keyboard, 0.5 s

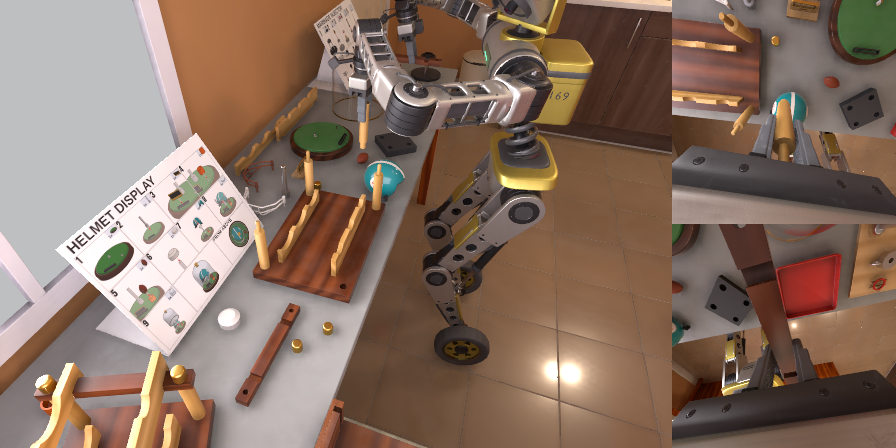R 258 529 1410, 25 96 -9, 32 0 95, 25. L 77 535 1023, 0 100 0, 44 0 90, 23. Base. Camera 785, 0 67 74, 100 0 0

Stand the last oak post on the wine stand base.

R> a32 f3 s41 x25 L> x23
